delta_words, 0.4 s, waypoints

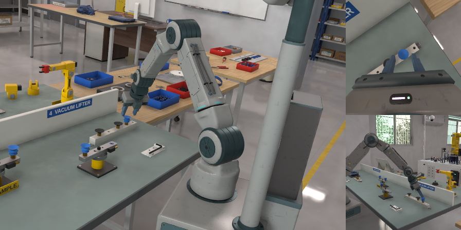R -111 624 1620, -23 87 43, 88 0 48, 45. Camera 717, 5 35 94, 99 -14 0

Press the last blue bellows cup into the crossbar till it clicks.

R left 9 down 41 away 16 tipaway 0
